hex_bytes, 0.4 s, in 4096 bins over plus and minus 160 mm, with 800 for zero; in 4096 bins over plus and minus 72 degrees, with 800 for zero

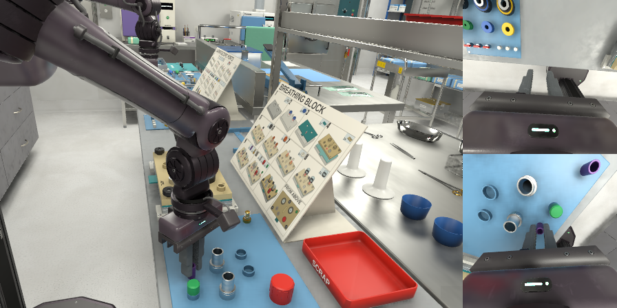R -48 441 486, 0 100 0, -63 0 -77, 14. L -271 300 1196, 0 100 0, 28 0 -96, 27. Base. Camera 1321, 2 40 92, 100 -6 0

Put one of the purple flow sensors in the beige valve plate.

78079B54F8048007ABFFF800800800800800800C19800800800
